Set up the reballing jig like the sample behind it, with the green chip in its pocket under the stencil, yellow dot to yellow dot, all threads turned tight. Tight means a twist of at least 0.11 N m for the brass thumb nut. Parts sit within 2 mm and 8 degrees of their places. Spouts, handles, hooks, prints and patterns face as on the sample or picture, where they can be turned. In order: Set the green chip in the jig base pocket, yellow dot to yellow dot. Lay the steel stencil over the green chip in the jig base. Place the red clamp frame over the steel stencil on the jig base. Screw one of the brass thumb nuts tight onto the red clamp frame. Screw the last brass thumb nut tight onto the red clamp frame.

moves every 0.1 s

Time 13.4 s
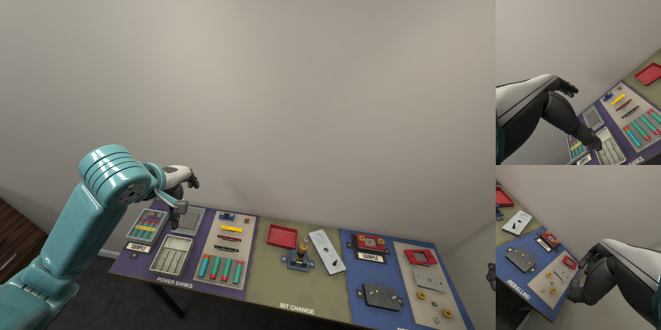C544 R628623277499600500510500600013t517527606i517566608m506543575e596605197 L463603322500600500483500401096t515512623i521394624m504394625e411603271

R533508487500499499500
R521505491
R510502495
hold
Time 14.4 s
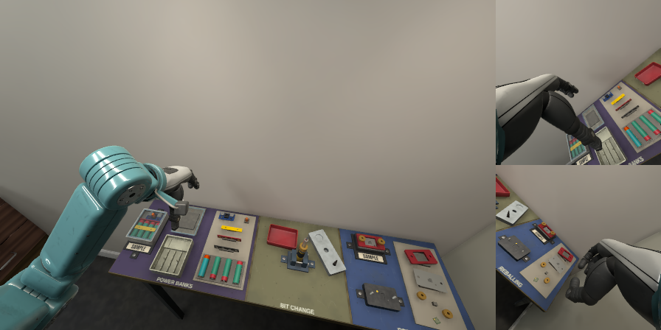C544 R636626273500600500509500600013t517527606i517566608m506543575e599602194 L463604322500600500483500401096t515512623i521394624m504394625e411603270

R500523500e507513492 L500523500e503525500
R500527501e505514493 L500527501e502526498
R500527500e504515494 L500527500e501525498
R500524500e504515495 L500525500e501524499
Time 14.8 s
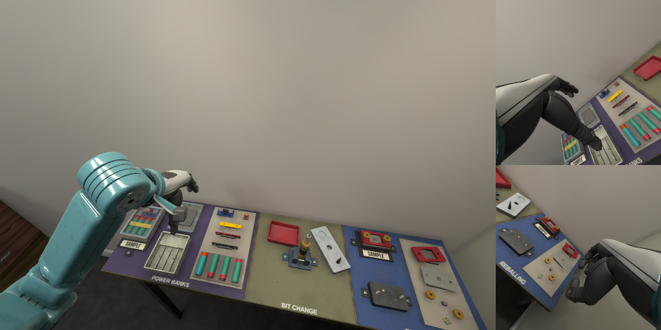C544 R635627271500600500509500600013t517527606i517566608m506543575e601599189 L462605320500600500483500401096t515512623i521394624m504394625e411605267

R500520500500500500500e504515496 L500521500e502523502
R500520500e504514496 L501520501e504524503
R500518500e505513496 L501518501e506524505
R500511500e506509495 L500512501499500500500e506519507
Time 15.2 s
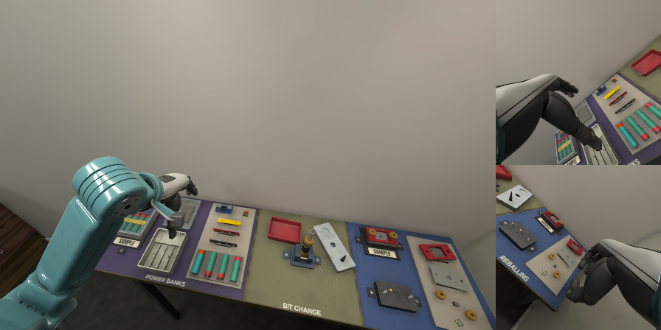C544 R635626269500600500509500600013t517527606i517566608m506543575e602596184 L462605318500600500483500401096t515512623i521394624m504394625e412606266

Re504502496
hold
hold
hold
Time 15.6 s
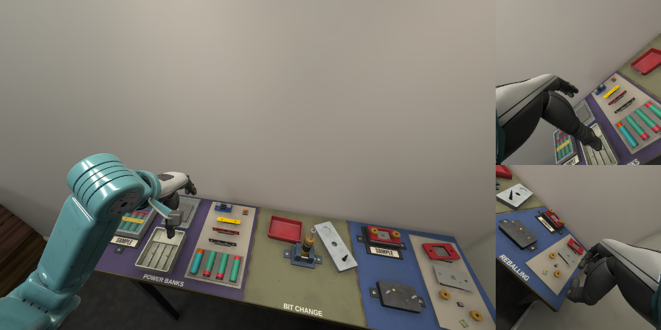C544 R635625268500600500509500600013t517527606i517566608m506543575e604594183 L462604317500600499483499401096t515512623i521394624m504394625e413605267

hold
R499504500500497500500
R497508500500494500500
R493518501500492500500t500502499i500498499m500500499
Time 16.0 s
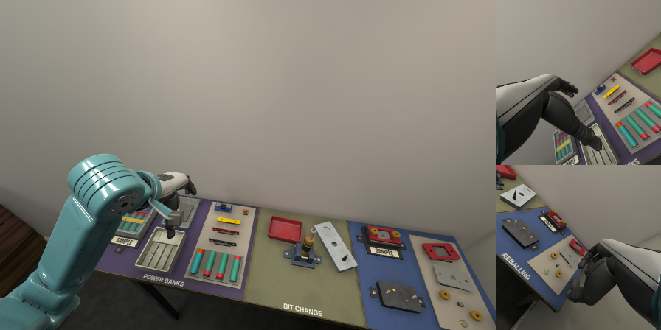C544 R635627268500600500505500600013t517527606i517566608m506543575e603594183 L462604317500600499483499401096t515512623i521394624m504394625e413605267

R489527503500491500500t500501500i500499500
R486534504500490500500t500502500i500498500
R486536504500489500500t500500501i500500501
R488532503500489500500m500500501
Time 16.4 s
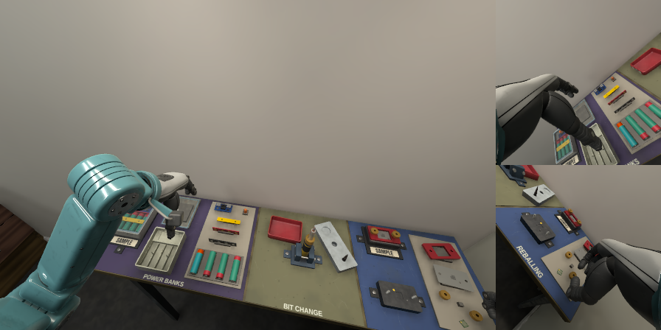C544 R629640270500600500490500600010t517529606i518565608m506543574e601596183 L462604317500600499483499401096t515512623i521394624m504394625e413605267

R490524502501490500500
R494514501501493500500
R497507500500496500500
hold
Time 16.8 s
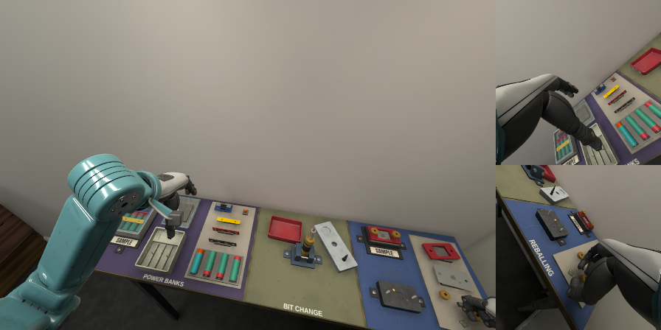C544 R626647270500600500479500598011t517528607i518565608m506543575e601597184 L462604317500600499483499401096t515512623i521394624m504394625e413605267

hold
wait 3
R500501501
R500503503
R499506505
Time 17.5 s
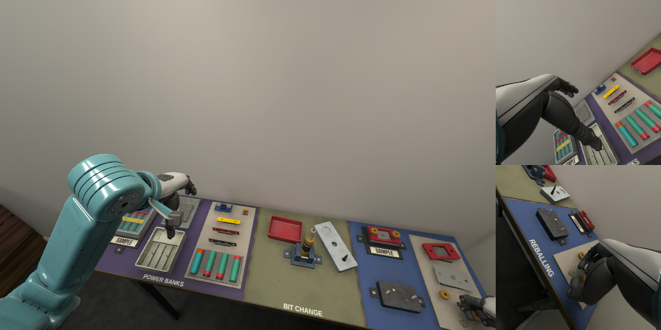C544 R626648271500600500479500598011t517528607i518565608m506543575e601597185 L462604317500600499483499401096t515512623i521394624m504394625e413605267

R498509507
R498511507
R499511505
R500510502
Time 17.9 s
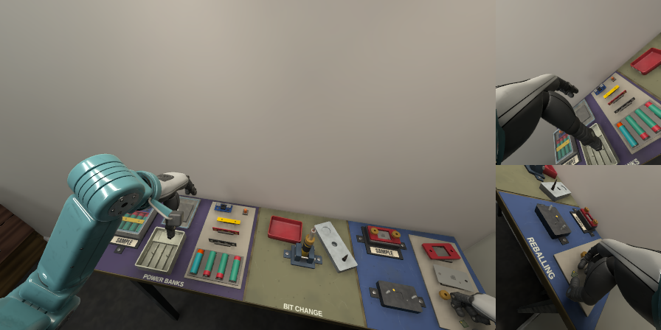C544 R626652273500600500479500598011t517528607i518565608m506543575e601599187 L462604317500600499483499401096t515512623i521394624m504394625e413605266

R500508501
R500506500
R500503500
hold
Rt500503500i500498500
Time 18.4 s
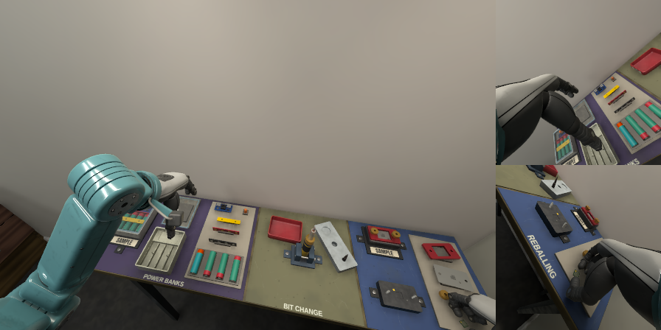C544 R626654274500600500479500598011t517528607i518565607m506543575e600600188 L462604317500600499483499401096t515512623i521394624m504394625e413606267

Rt500505500i500495501
hold
R500503499i501495500
Rt501502500i501495500
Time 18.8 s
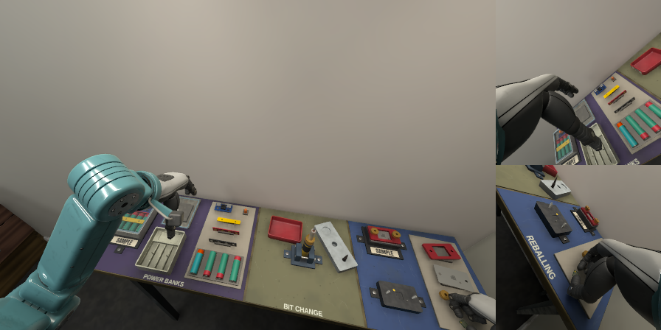C544 R626654274500600501479499598004t517533607i518561608m506543575e600600188 L462604317500600499483499401096t515512623i521394624m504394625e413605266

Ri501495500
Rt500502500i500495500
Rt500503500i500495500
Rt500499500i500499500
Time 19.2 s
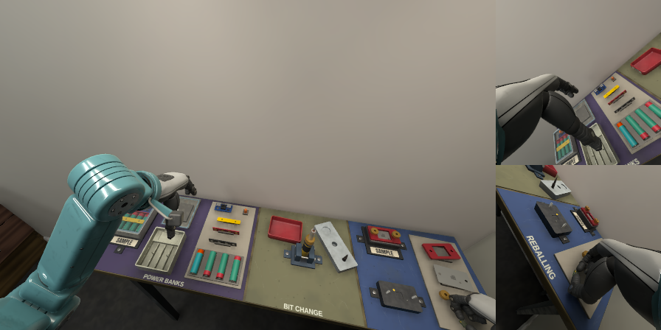C544 R626653274500600501479499598001t517534607i518558608m506543575e600600188 L462604317500600499483499401096t515512623i521394624m504394625e413606266

Rt500501498i500498498m500500499
Rt501502498i501496498m500500497
hold
Rt500503499m500500497
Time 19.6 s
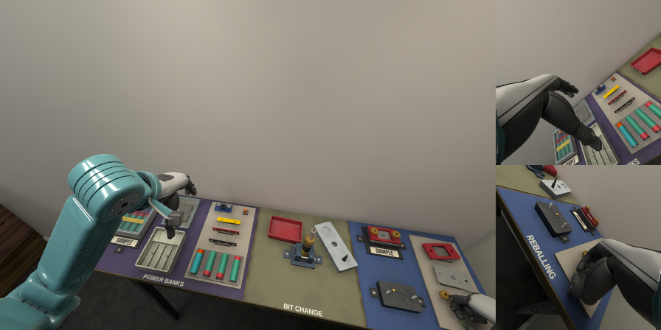C544 R626654274500600501479499598002t518534606i519558607m506543572e600600188 L462604317500600499483499401096t515512623i521394624m504394625e413605266

Rm500500497
Rm500500497
Rm500500497
R500501498
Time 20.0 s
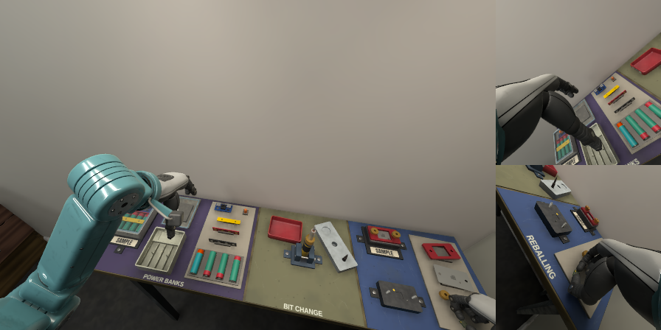C544 R626654274500600501479499598002t518534606i519558608m506543568e600600188 L462604317500600499483499401096t515512623i521394624m504394625e413605266

R500499498m500500497
R500493498
R499487500500501500500
R497483502500505500500t500504498m500501498
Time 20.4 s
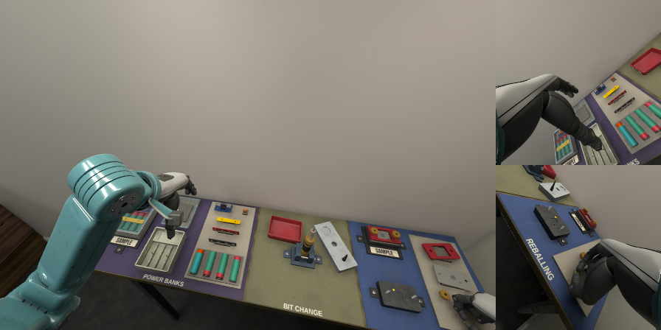C544 R625650273500600500481500598002t518534607i519557608m506543565e601599187 L462604317500600499483499401096t515512623i521394624m504394625e413605267

R493483503500509500500
R481486508500512500500
R470490513500512500500e480514502
R461494518500511500500e475519508
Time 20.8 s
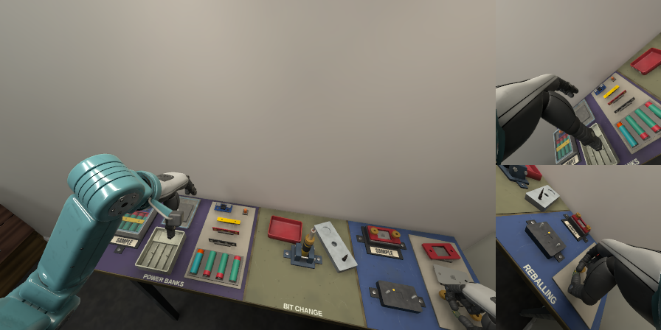C544 R616645277500600500497500600002t518534607i519558608m506544564e596602186 L462604317500600499483499401096t515512623i521394624m504394625e413605267

R456498520500511500500e471521512
R457501519500512500500
R462503517500512500500
R471505513500511500500
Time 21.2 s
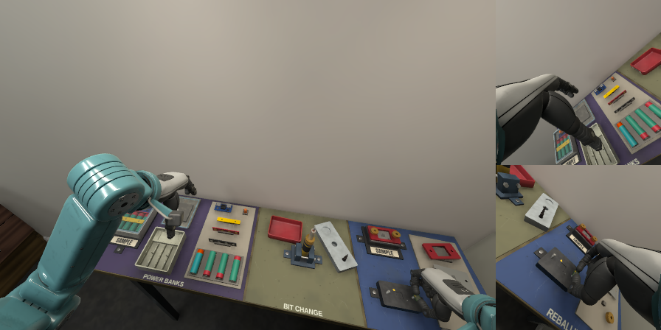C544 R599645285500600500514500599002t518534607i519558608m506544564e583610192 L462604317500600499483499401096t515512623i521394624m504394625e413605267

R481507509500511500500
R490506504500509500500
R495503502500505500500
hold
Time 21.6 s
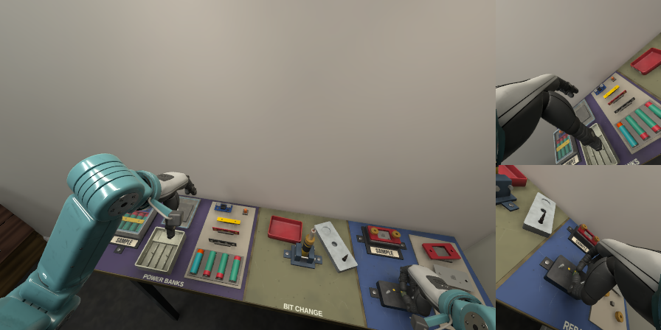C544 R595647287500600500525500597002t518534607i519558608m506544564e574613195 L462604317500600499483499401096t515512623i521394624m504394625e413605267

R500501500
hold
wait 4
R500501500t501505497i501494497
R500503500500501500500t501506497
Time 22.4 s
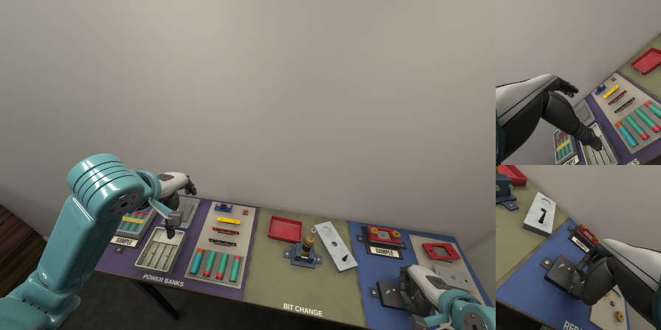C544 R595647287500600500525500597002t518534607i519557608m506544564e574613194 L462604317500600499483499401096t515512623i521394624m504394625e413605267

R499505501m500501499
R499506501500501500500e502499498
R500505500e503498497
R500505500500501500500e501499498
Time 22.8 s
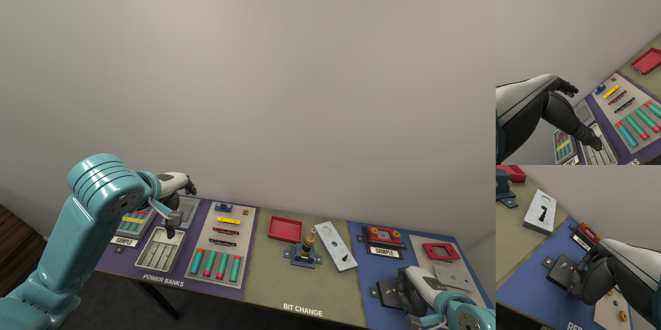C544 R595650287500600500526500597003t518534607i519557608m506545563e574613194 L462604317500600499483499401096t515512623i521394624m504394625e413605267

R500504500
R500504500
R500503500
hold
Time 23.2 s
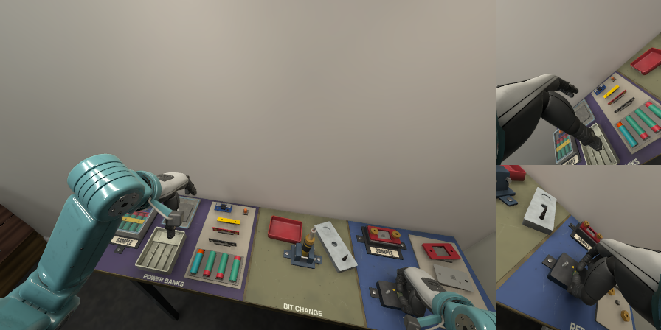C544 R595651287500600500527500596003t518534607i519557608m506545563e574613194 L462604317500600499483499401096t515512623i521394624m504394625e413605267

hold
Rt500505498i500496498
Rt500502499i500498499
Rt500499500i500501500
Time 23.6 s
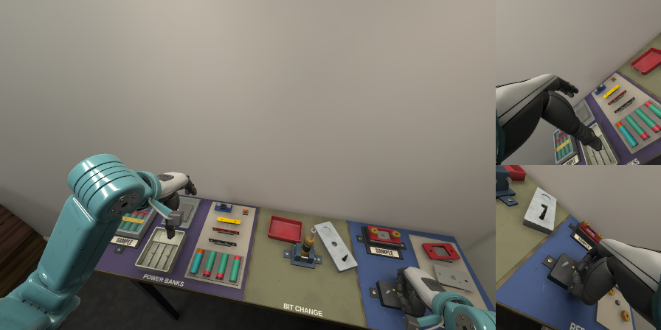C544 R595651287500600500527500596003t518533607i518557608m506545563e574613194 L462604317500600499483499401096t515512623i521394624m504394625e413605267

Rt500498500
Rt500497500i500503500
Rt500497501
Rt500495501i499507501m500499502
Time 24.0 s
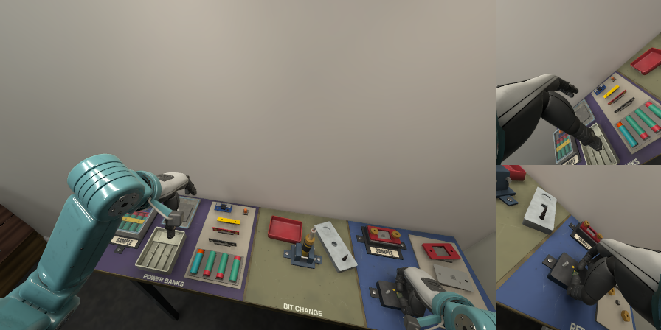C544 R595651287500600500527500596006t518531606i519559607m506545563e574613194 L462604317500600499483499401096t515512623i521394624m504394625e413605267

Rt500495501i499507501m500499505
Ri499507501m500498507
Rm500499507
Rt499498500m500500505
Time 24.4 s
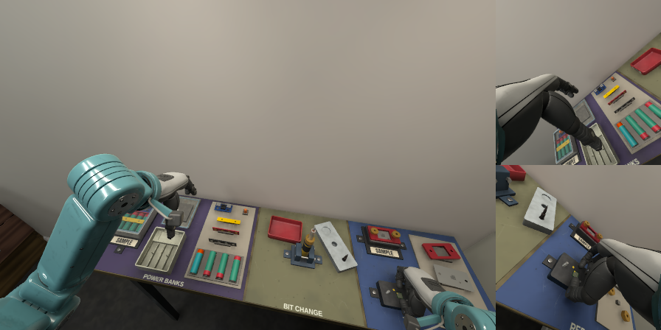C544 R595651287500600500527500596012t518527607i518566607m506543571e574613194 L462604317500600499483499401096t515512623i521394624m504394625e413605267

Rt500500499i499500500m500500504
Rt500503499i500497499m500500501
Rt501506498i501495498m500500497
Rt500506499i501495499m500500497
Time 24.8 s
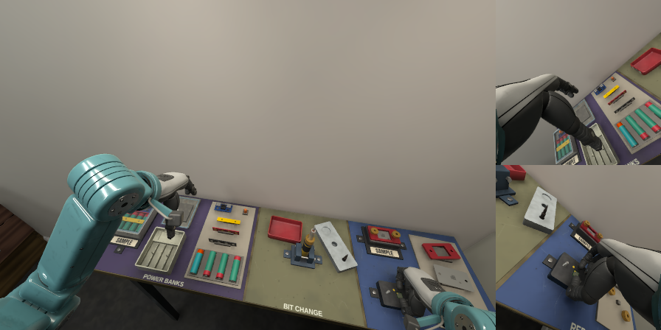C544 R595651287500600500527500596007t518531605i518562606m506543571e574613194 L462604317500600499483499401096t515512623i521394624m504394625e413605267

Rt500504499m500500497
Rt499497501i499503502m500500502
R500501500t500496502i499505503
R500502500
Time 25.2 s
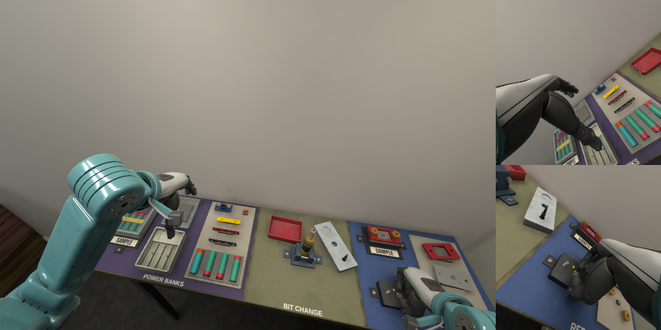C544 R595651287500600500527500596008t518530606i518563607m507543573e574613194 L462604317500600499483499401096t515512623i521394624m504394625e413606267

R500503500i499504502m500500502
Ri499504502
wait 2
R500502500t499492502i498510502
R500499500t499488500i498516502
R501494500t499487500i498517501
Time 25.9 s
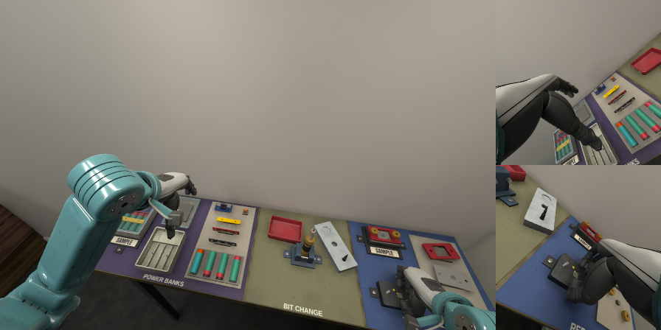C544 R595651287500600500527500596019t517524607i517571608m507543574e574613194 L462604317500600499483499401096t515512623i521394624m504394625e413606267

R503489500i498512500
R511485502t500499500i500501499
R521486504500501500500t499496503i500500502
R534490506t499495505i500500505
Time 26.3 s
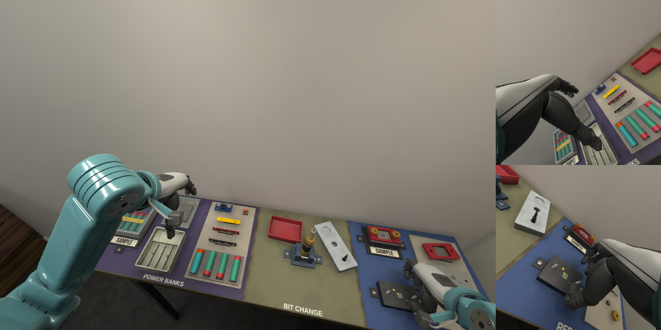C544 R599645288500600500527500596030t516517607i515581609m507543574e578613196 L462604317500600499483499401096t515512623i521394624m504394625e413605267

R544494508500501500500
R549497509500501500500t499498502i500500502
R550499509
R549500508500501500500
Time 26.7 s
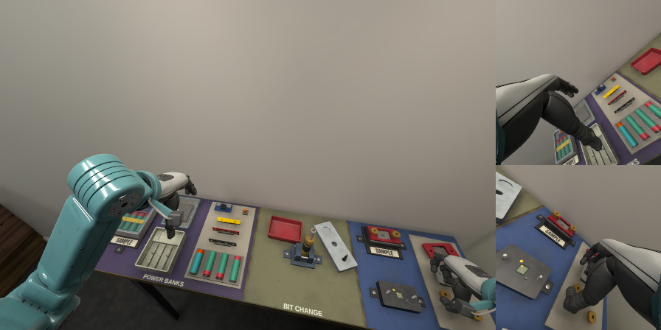C544 R619644291500600500528500596035t515512611i515582613m507543574e591610201 L462604317500600499483499401096t515512623i521394624m504394625e413605266

R545500507501502499500
R535501505
R525501504500501500500
R514501503500501500500
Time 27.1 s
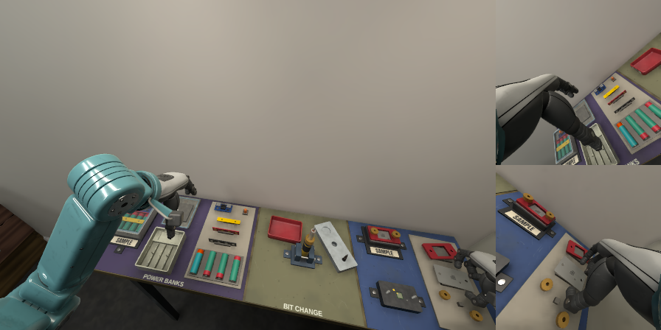C544 R634644294500600500530500595035t515512611i515582613m507543574e599606206 L462604317500600499483499401096t515512623i521394624m504394625e413605267

R507501501
R502500500
hold
hold
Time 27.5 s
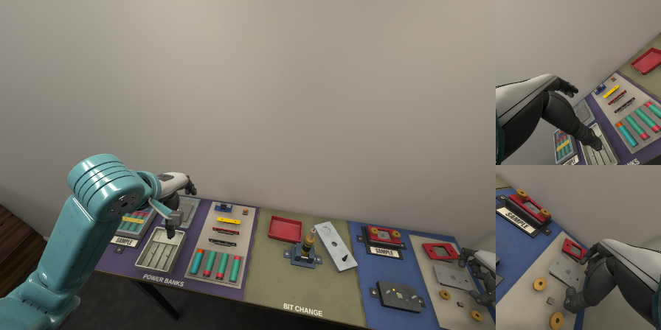C544 R636644294500600500531500595035t515512611i515582613m507543574e599606207 L462604317500600499483499401096t515512623i521394624m504394625e413605266

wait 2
R499502502
R499504505
R497507508
R496509510500499500500
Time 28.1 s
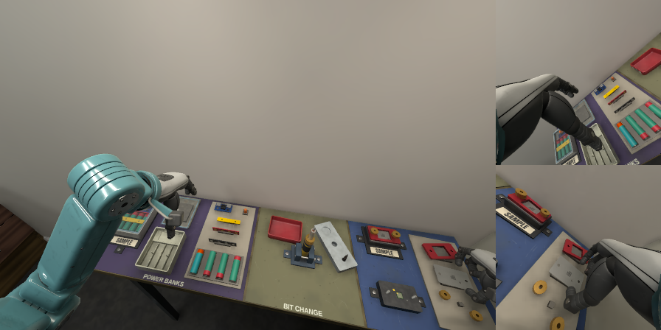C544 R635646296500600500531500595035t515512611i515582613m507543574e599606208 L462604317500600499483499401096t515512623i521394624m504394625e413605267

R497510510
R499509508
R499506506
R500501506
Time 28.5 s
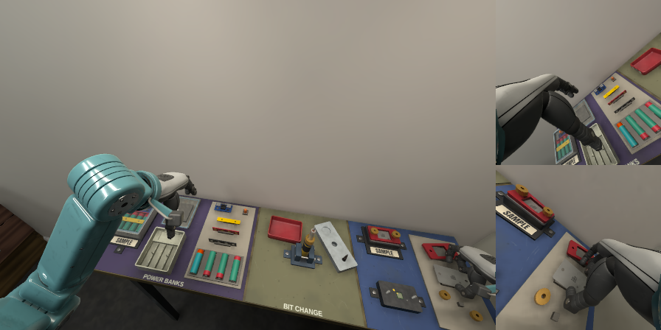C544 R635649300500600500530500595035t515512611i515582613m507543574e598607212 L462604317500600499483499401096t515512623i521394624m504394625e413605267

R500500501
R501500495
R501501491e497502494
R501502492
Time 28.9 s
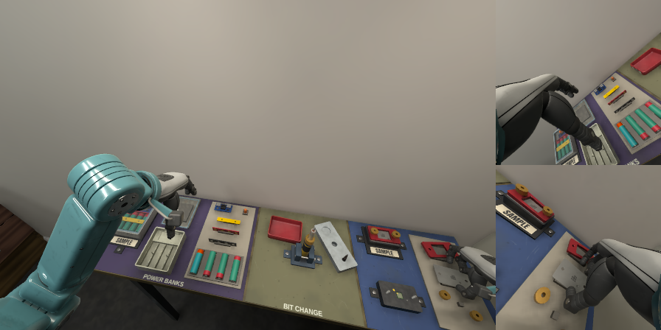C544 R635649298500600500530500595035t515512611i515582613m507543574e598607211 L462604317500600499483499401096t515512623i521394624m504394625e413605267

R500504495
R500506498
R500506499
R499504500
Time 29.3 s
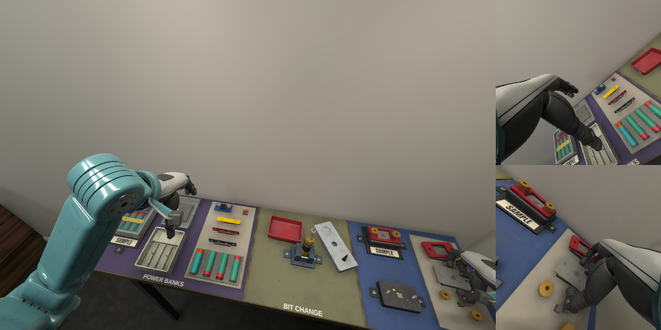C544 R635651297500600501530500595035t515512611i515582613m507543574e597608210 L462604317500600499483499401096t515512623i521394624m504394625e413605267

hold
R500501500
Rt501503496i501497496
Rt501505495i501495495
R500501500
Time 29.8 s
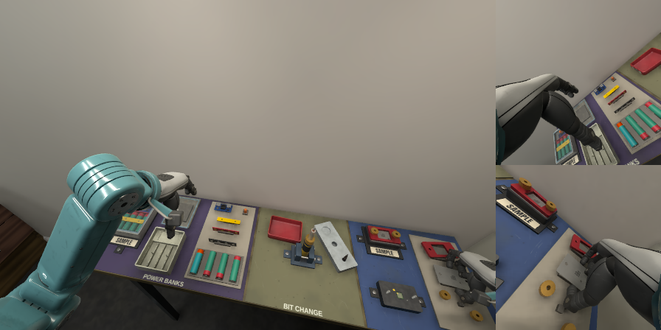C544 R635652297500600500530500595031t516515608i516578609m507543574e597608210 L462604317500600499483499401096t515512623i521394624m504394625e413605267

Rt501505498i500496498
Rt500505499i500495499
Rt500501500i500499500
Rt500502500i500498500m500500499
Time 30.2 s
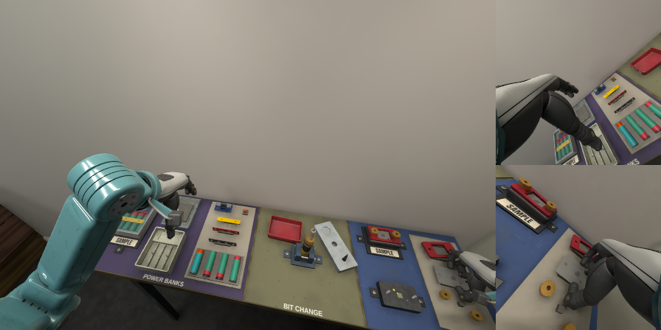C544 R635652297500600501530500595026t516518606i516575607m507543574e597608210 L462604317500600499483499401096t515512623i521394624m504394625e413605267

Rt500503500i500497499m500500497
Ri500496499
Rt500504499m500500497
R500502500m500500497
Rm500500497
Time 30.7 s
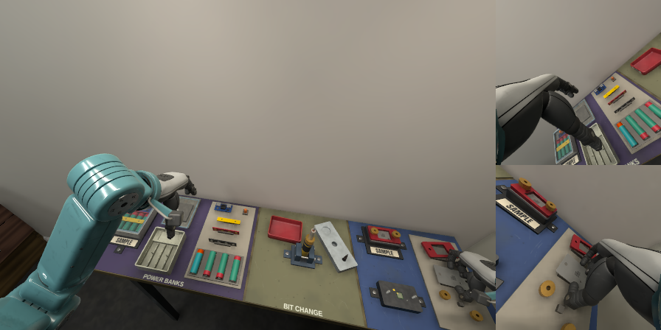C544 R635652297500600501530499595025t516519606i516575607m507543569e597608210 L462604317500600499483499401096t515512623i521394624m504394625e413605267

Rm500500497
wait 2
R500500500m500501499
R500498500
R500493500
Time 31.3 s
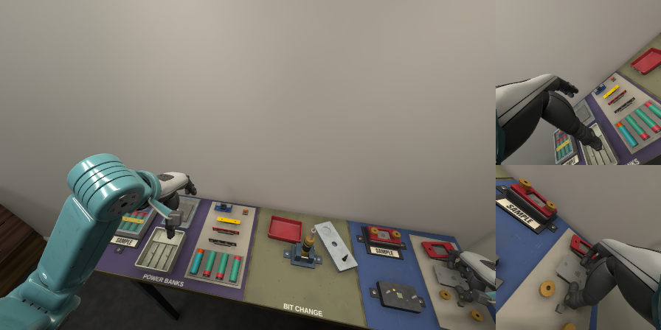C544 R635652297500600500530500595026t516519606i516575607m507544566e597608210 L462604317500600499483499401096t515512623i521394624m504394625e413605267

R497487499
R488485497500499500500
R478487494500497500500
R465491492500497500500
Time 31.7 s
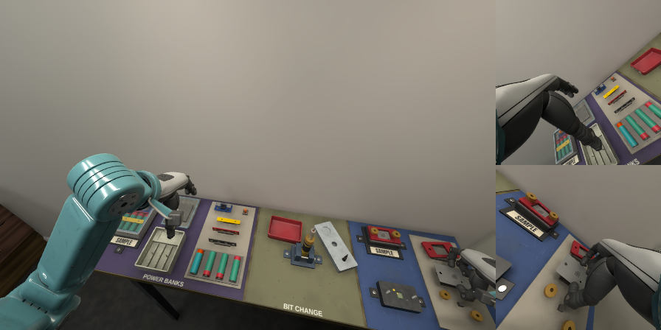C544 R630646296500600500528500596026t516519606i516575607m507544566e596608207 L462604317500600499483499401096t515512623i521394624m504394625e413605267

R456495489499497500500
R451498488499497500500
R451500488500496500500
R453501489500496501500
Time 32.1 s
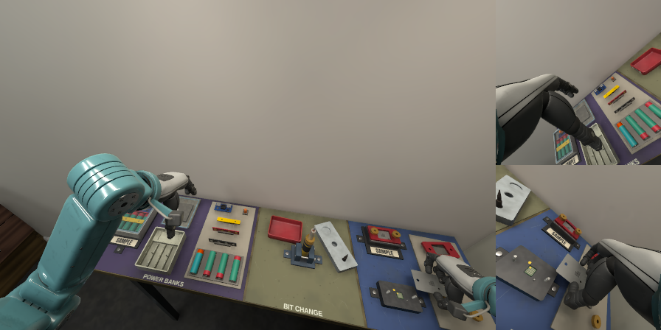C544 R610645291501600500524500597026t516519606i516575607m507544566e587611199 L462604317500600499483499401096t515512623i521394624m504394625e413605267

R458501490500497501500e475505486
R467502492500497501500
R477503494500497500500
R487502497500498500500
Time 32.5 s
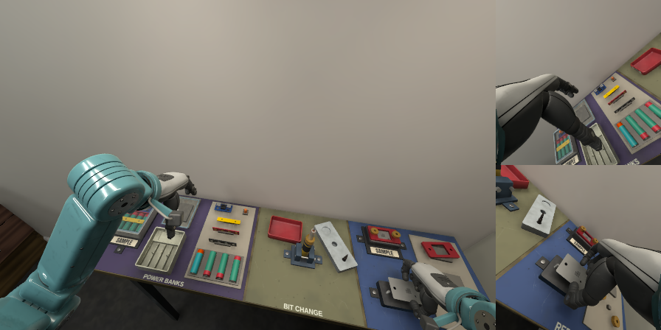C544 R596646287500600500519500598026t516519606i516575607m507544566e579612194 L462604317500600499483499401096t515512623i521394624m504394625e413605267

R494502498
R498500500500499501500
R499500500
hold
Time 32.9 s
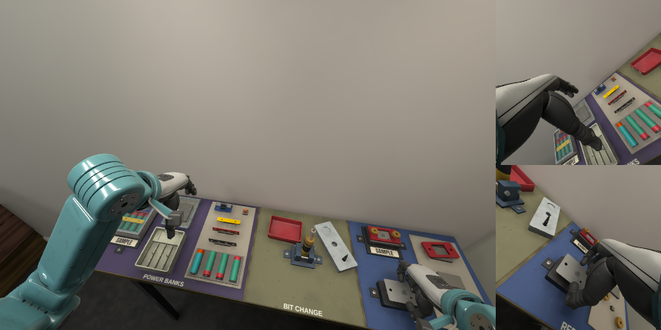C544 R594646287500600500518500598026t516519606i516575607m507544566e578612193 L462604317500600499483499401096t515512623i521394624m504394625e413605267

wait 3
R500501500
R500502500
R500503500
R500504500500500499500
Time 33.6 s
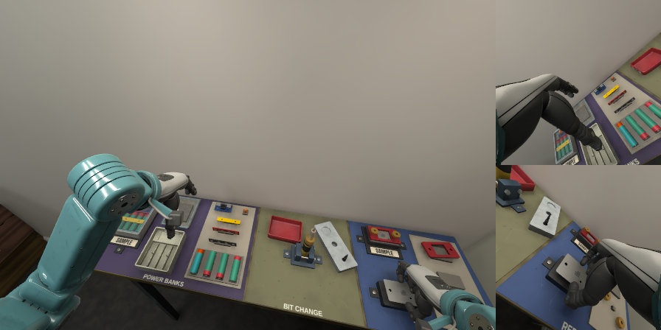C544 R594647287500600500518500598026t516519606i516575607m507544566e578612193 L462604317500600499483499401096t515512623i521394624m504394625e413605267

R500504500
R500504500
R500503500
hold
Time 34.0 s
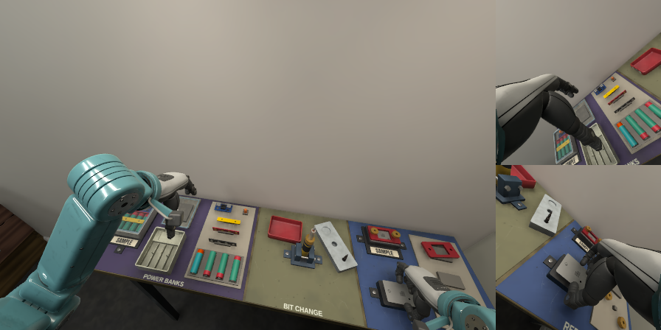C544 R594648287500600500518500598026t516519606i516575607m507544566e578612193 L462604317500600499483499401096t515512623i521394624m504394625e413605267

R500501500
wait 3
Rt501503499
R500501500
R500503500
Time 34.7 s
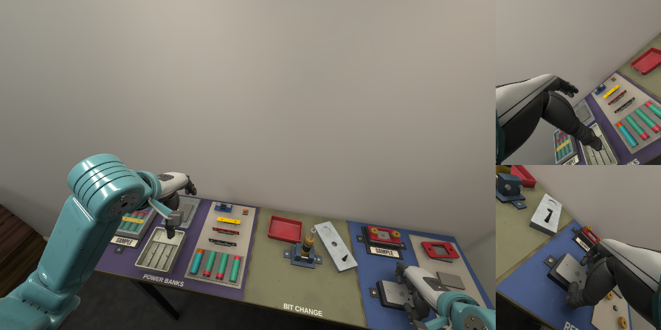C544 R594649287500600500518500598026t516519606i516575607m507544566e578612193 L462604317500600499483499401096t515512623i521394624m504394625e413605267

R500504500m500500501
R500504500
Rt500502500i500497500
Rt500501500i500499500
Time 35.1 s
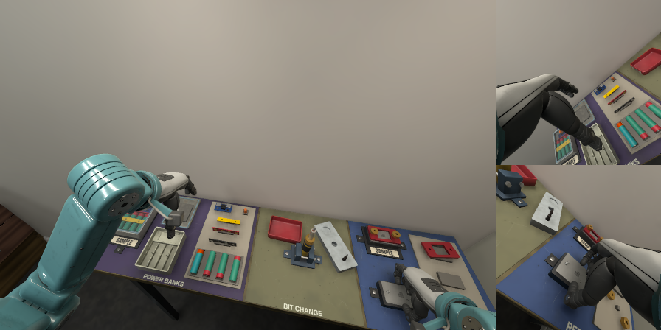C544 R594650287500600500518500598026t516519606i516575608m507544567e577612193 L462604317500600499483499401096t515512623i521394624m504394625e413605267

R500499500t500499500i500501500m500500499
R500498500t499499500i500502500
R500498500t499498501i500502500
R500498500t499496502i499503502m500500501
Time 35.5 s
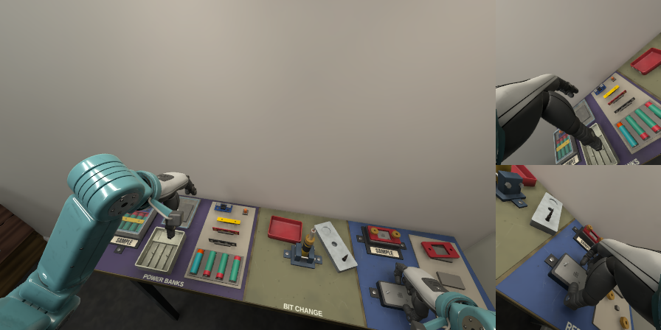C544 R594650287500600500518500598028t515518607i516577608m507544566e577612193 L462604317500600499483499401096t515512623i521394624m504394625e413605267

Rt500494505i499505506m500499504
R500498500i499504505m500500506
R500496500t500497503m500500505
R500492500m500500504
